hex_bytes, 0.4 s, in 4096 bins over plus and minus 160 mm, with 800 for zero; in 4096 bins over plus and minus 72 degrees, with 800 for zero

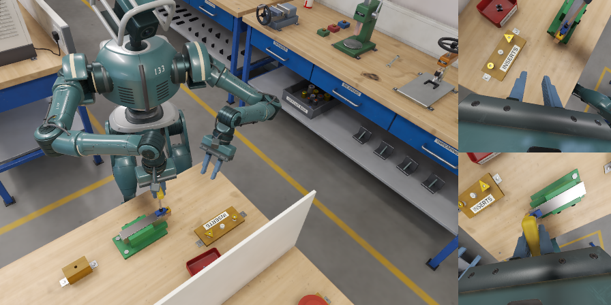R -164 864 649, 0 100 0, -92 0 -39, 16. L -12 890 760, -29 85 -44, -84 -1 54, 30. Base. Camera 1042, 5 72 70, 100 -7 0

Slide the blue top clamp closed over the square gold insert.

7FC7FA8488017FF699FFF800800800800800800B9D800800800
